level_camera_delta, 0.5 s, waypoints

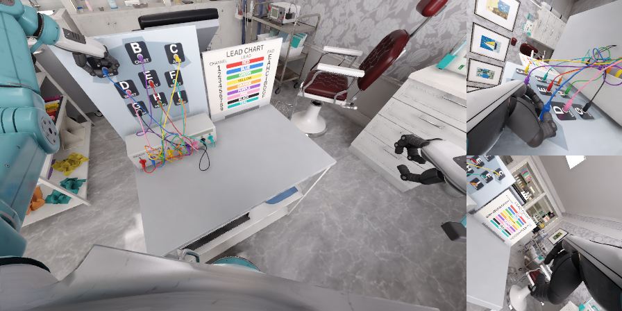R 407 311 231, 6 81 59, -15 -58 80, 13, tips 18 27 107, 18 67 107, 7 43 74. L -424 240 540, -20 91 36, -89 -1 -46, 1, tips 22 -36 105, 18 -58 108, 7 -46 63. Base. Head 9 52. Camera 598, 0 79 62, 100 0 0

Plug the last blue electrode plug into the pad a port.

R498500502500500500501t500501500i500500500m500500500 L501499498501498500505t500504502i500498500m500500500 B500500500 E500500
